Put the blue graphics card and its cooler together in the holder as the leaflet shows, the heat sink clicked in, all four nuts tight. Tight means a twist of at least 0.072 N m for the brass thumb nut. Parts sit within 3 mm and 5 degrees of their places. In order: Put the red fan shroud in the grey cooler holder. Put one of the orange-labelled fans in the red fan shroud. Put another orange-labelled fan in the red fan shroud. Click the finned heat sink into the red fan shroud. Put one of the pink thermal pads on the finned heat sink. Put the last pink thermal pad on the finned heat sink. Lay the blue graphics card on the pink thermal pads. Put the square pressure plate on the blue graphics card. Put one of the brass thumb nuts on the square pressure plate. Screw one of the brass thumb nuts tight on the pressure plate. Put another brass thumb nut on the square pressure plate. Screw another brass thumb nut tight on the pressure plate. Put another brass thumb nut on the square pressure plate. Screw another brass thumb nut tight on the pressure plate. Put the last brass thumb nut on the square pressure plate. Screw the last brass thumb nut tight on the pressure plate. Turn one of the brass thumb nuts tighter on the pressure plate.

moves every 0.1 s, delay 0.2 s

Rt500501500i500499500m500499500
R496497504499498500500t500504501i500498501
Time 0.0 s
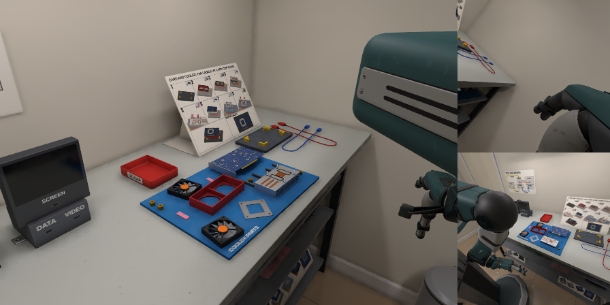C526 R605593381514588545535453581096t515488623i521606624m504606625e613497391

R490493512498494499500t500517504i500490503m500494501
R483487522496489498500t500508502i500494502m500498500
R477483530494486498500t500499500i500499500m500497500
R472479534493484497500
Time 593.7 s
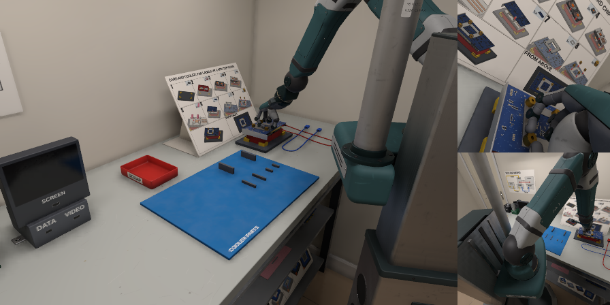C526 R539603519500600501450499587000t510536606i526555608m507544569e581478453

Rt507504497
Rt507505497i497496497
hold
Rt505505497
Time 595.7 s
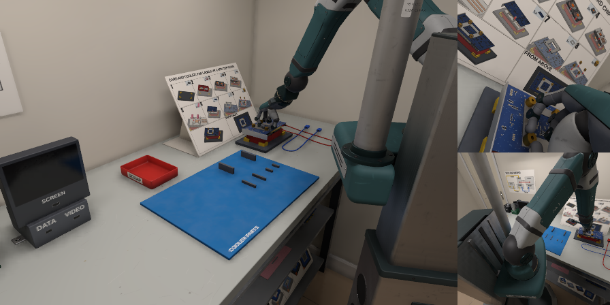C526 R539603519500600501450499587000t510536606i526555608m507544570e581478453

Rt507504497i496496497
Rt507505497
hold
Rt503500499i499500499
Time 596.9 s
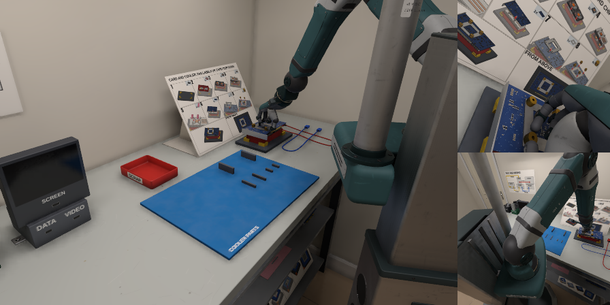C526 R539604519500600501450499587006t514532606i522562608m507544570e581478453

Rt503506499i497493498
Rt505508499i496492498
Rt505505499
Rt505504499i497496498
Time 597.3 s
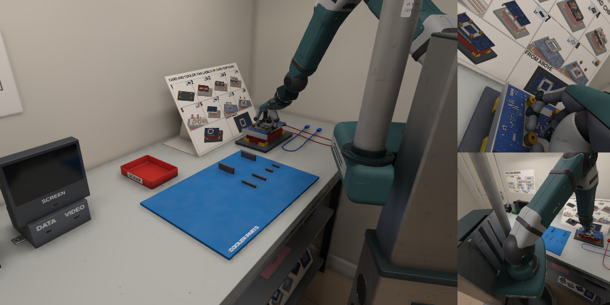C526 R539604519500600501450499587000t509536606i527555607m507544570e581478453

Rt506504498i496497498
hold
Rt507504497i496497497
Rt507504497i496496497
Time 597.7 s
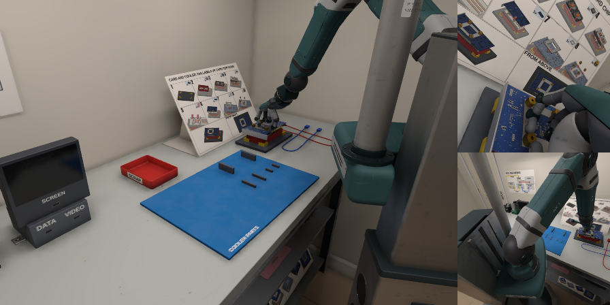C526 R539603519500600501450499587000t510536607i525555608m507544570e581478453

Rt507505497i496496497
hold
Rt505505497
Rt503499500i499501500
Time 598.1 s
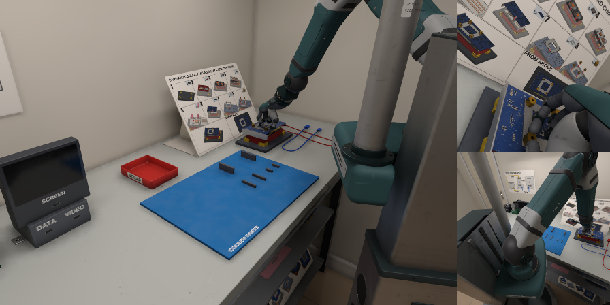C526 R539603519500600501450499587001t515535606i520557608m507544570e581478453

Rt503498499i499504499
Rt502497500
Rt498498500i503503500
Rt493500500i507500500
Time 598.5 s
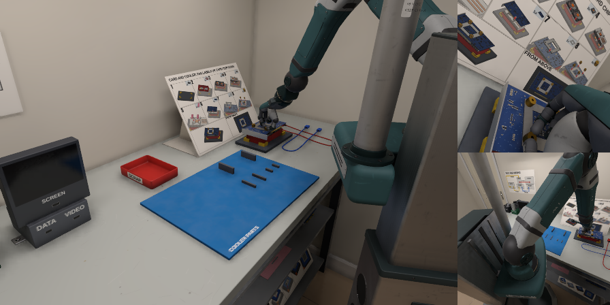C526 R539603519500600501450499587003t518534606i518559608m507544570e581478453

Rt489502500i509497500
Rt490502500i508496500
Rt495503500i503495500
Rt501506499i498494499
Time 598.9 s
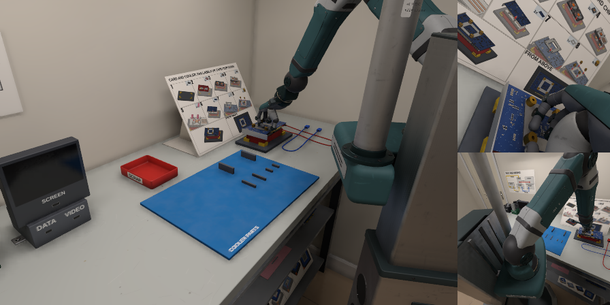C526 R539604519500600501450499587005t513532606i525561608m507544570e581478453

Rt505508499i495493498
Rt506506499i496494498
Rt505504499i497496498
Rt505504498
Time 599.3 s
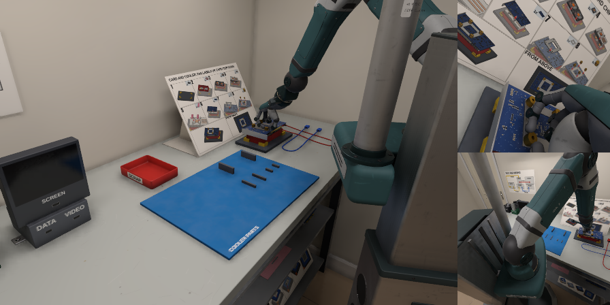C526 R539604519500600501450499587000t509537606i526555608m507544570e581478453

Rt506504498i497496497
Rt506504497i496496497
Rt507504497i496496497
Rt507504497i496496497
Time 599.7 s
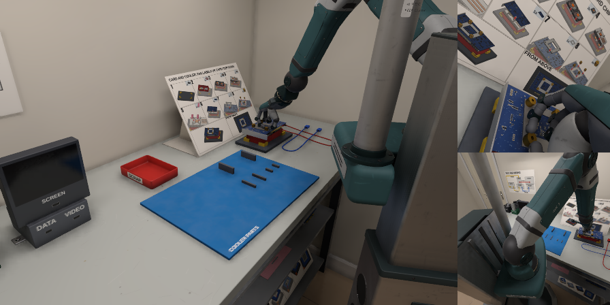C526 R539603519500600501450499587000t510536607i525556608m507544570e581478453

Rt507505497
hold
Rt503499500i499500500
Ri499503499
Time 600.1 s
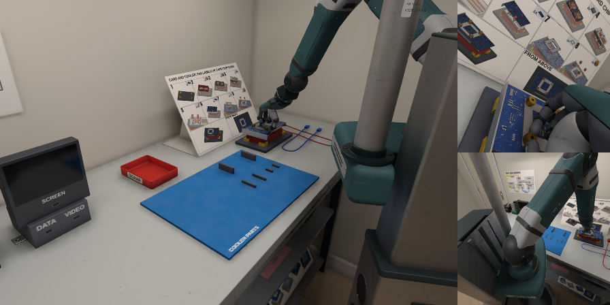C526 R539604519500600501450499587002t515535606i519558608m507544570e581478453

Rt502497499i499504499
Rt500498499i501503499
Rt495499500i505501500
Rt491501500i509498500
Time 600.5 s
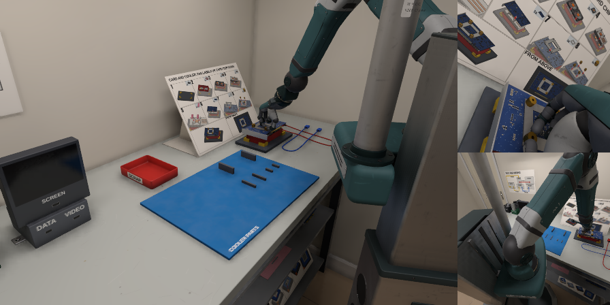C526 R539604519500600501450499587004t518533606i518560608m507544570e581478453

Rt490502500i509497500
Rt494503500i505496500
Rt499505500i500494500
Rt504507499i497493498
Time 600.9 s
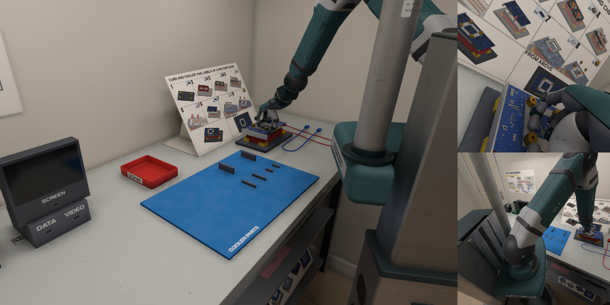C526 R539604519500600501450499587005t510533606i526560608m507544570e581478453

Rt505507499i496493498
Rt505504499
Rt505504498i496496498
Rt506504498
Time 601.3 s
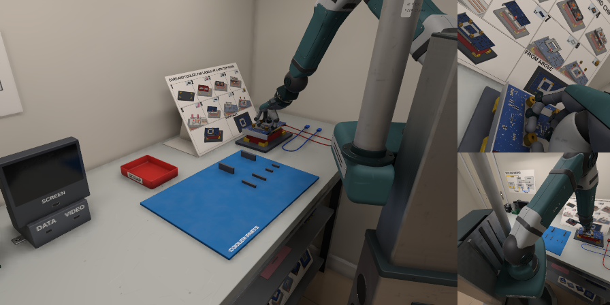C526 R539604519500600501450499587000t509537606i527555608m507544570e581478453

Rt506504497i496496497
Rt506504497i496496497
Rt507505497i496496497
Ri497495497
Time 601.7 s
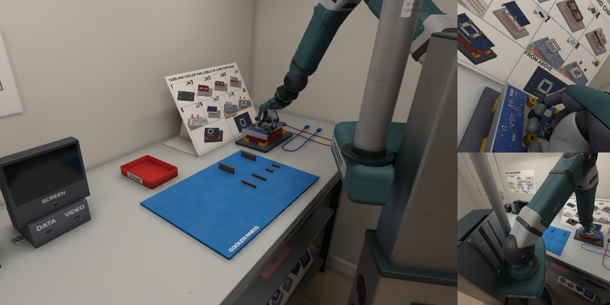C526 R539603519500600501450499587000t511535607i524556609m507544570e581478453

Rt505505497
Rt504506497
Rt502499499i499502499
Rt502498499i499505499
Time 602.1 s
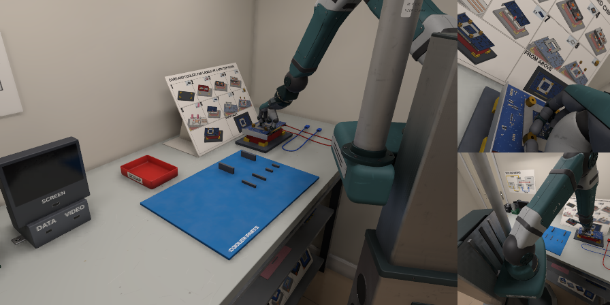C526 R539604519500600501450499587002t517534606i519557609m507544570e581478453

Rt501497500
Rt497498500i503503500
Rt492500500i508499500
Rt489502500i510496500
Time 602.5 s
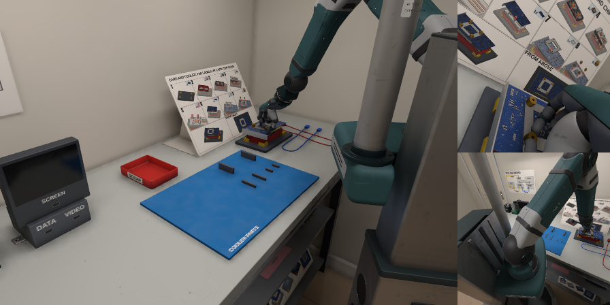C526 R539604519500600501450499587006t519532605i518561608m507544570e581478453

Rt492503500
Rt497504500i502495499
Rt502506499i497493498
Rt505508499i495492498
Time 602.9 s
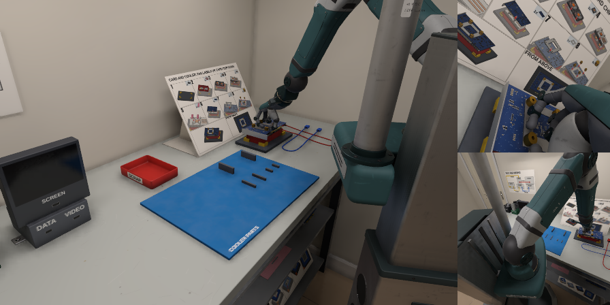C526 R539604519500600501450499587004t509533606i528559608m507544570e581478453

Rt505505499
Rt505504499
Rt506504498i497496498
Ri496496497
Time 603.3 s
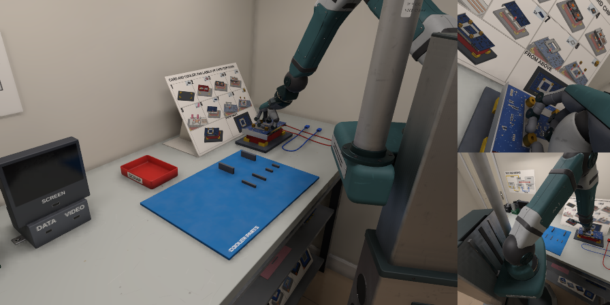C526 R539603519500600501450499587000t509536607i526555608m507544570e581478453

Rt506504497
Rt506505497i496496497
Rt507505497i497496497
Ri497496497
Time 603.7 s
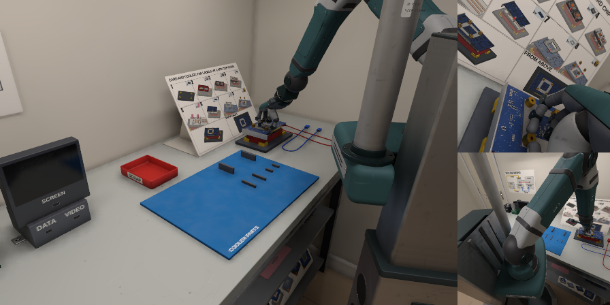C526 R539603519500600501450499587000t512535607i523556608m507544570e581478453

Rt505505497
Rt503499500i499501500
Ri499504500
Rt501497500i499505500
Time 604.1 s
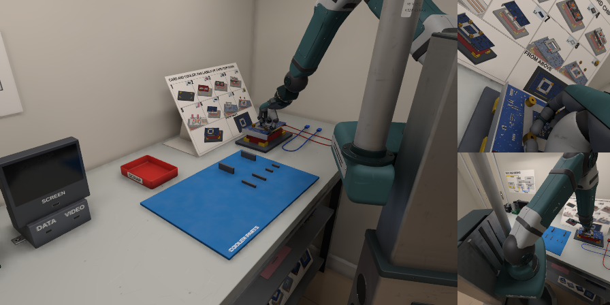C526 R539603519500600501450499587002t517534606i518557608m507544570e581478453

Rt498498500i502503500
Rt493499500i506500500
Rt490501500i509497500
Rt490502500i508496500
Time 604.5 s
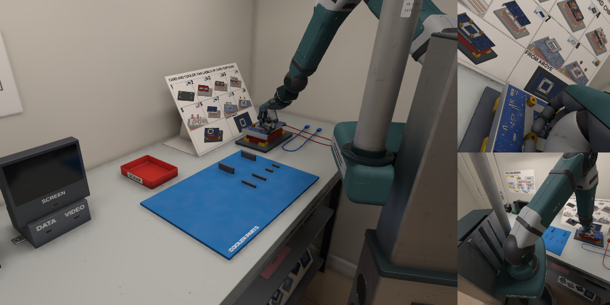C526 R539604519500600501450499587006t518532606i518562608m507544570e581478453

Rt495503499i504496499
Rt500505499i499494499
Rt504507499i496493498
Rt506506499i496494498
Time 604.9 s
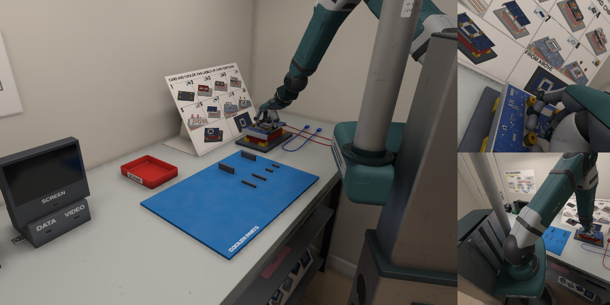C526 R539604519500600501450499587003t507533606i528558608m507544570e581478453

hold
Rt505504498
Rt506504498i497496497
Rt506504498i496496497
